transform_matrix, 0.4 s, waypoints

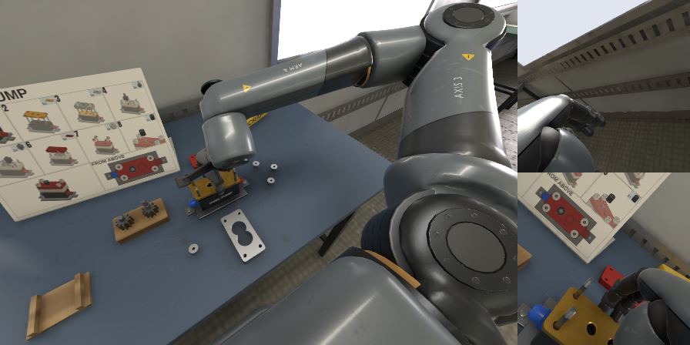R 451 -109 890, 0 0 -100, 100 2 0, 53, tips 17 13 124, 27 82 125, 6 82 124, -14 43 56. L 313 566 1011, 0 1 -100, -70 -71 -1, 96, tips 17 13 122, 29 -106 123, 6 -107 125, -18 -107 121. Base. Camera 117 -41 1284, 57 -35 -74, -52 -85 0
right matrix: -0.023 1.000 -0.002 0.451 1.000 0.023 0.001 -0.109 0.001 -0.002 -1.000 0.890; gripper: 0.053; thumb: 0.017 0.013 0.124; index: 0.027 0.082 0.125; middle: 0.006 0.082 0.124; ring: -0.014 0.043 0.056
left matrix: 0.713 -0.701 0.002 0.313 -0.701 -0.713 0.010 0.566 -0.005 -0.008 -1.000 1.011; gripper: 0.096; thumb: 0.017 0.013 0.122; index: 0.029 -0.106 0.123; middle: 0.006 -0.107 0.125; ring: -0.018 -0.107 0.121
base: 0.000 0.000 0.000

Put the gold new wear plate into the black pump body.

right matrix: -0.019 1.000 0.001 0.451 1.000 0.019 0.000 -0.109 0.000 0.001 -1.000 0.882; gripper: 0.054; thumb: 0.017 0.011 0.124; index: 0.027 0.083 0.125; middle: 0.006 0.083 0.124; ring: -0.013 0.043 0.056
